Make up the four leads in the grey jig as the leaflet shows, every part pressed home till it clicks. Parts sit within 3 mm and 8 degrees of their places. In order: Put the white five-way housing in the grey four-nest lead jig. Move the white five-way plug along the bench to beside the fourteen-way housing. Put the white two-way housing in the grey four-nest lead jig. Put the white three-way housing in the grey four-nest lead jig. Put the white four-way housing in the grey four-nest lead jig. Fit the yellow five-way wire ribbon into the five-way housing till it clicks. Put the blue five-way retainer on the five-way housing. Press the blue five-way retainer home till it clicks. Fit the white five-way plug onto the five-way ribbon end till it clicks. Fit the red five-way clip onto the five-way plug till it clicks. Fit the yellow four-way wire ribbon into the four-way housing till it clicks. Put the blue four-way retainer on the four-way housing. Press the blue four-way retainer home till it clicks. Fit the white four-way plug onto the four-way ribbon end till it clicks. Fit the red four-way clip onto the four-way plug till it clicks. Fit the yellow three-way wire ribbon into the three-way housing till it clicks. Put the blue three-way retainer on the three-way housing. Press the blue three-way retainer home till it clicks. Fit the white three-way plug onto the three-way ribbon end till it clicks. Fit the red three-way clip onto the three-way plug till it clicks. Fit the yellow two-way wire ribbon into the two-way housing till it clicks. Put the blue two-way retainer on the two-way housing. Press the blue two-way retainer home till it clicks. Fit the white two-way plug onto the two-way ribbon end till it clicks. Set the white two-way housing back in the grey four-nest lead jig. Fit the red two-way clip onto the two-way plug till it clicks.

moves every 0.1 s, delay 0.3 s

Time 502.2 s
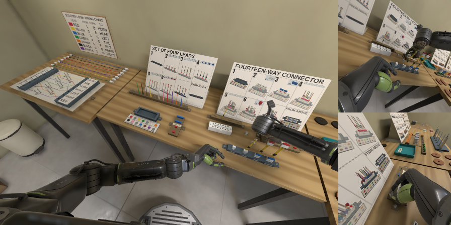C549 R628649347520583553593501464000t515537624i516555624m507544567r490542560l478540554e621580266 L557645308589538475473501404007t515469624i515437625m507457574r490459565l479461560e433621281 E506549

R500474496500500503500
R501461491501501505500t501502500
R501453486501502507500
R501450482501502508500e516475478
R500452478501501507500i500498500e515475475
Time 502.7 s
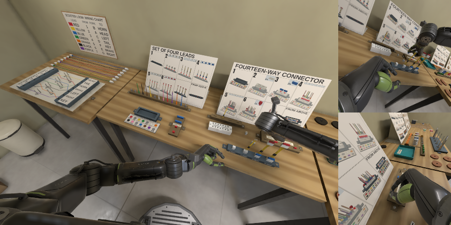C549 R628639345517583553593505463000t515537624i516555624m507544567r490541560l478540554e625575262 L557645308589538475473501404007t515469624i515437625m507457574r490459565l479461560e433621281 E506549

R498455474501501507500
R495458469501502507500t500503499i500497500
R492465463501502506500t500504499i501496499
R488474458501502506500t500505498i501495498r500501499
R483489455501502506500t501506498m500500499
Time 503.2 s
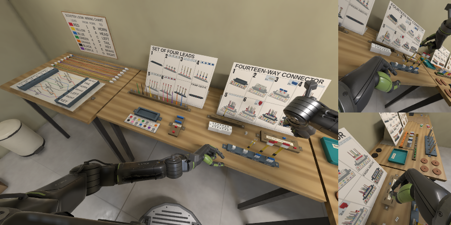C549 R627615332507583555590518461000t515537624i516555625m507544567r490541560l478540554e632563248 L557645308589538475473501404007t515469624i515437625m507457574r490459565l479461560e433621282 E506549

R480502457501502505500i500496499l500500499
R484506472500502504500
R490505487
R494505494t501505499i500497499
R495505495500500501500t501504499l501500501
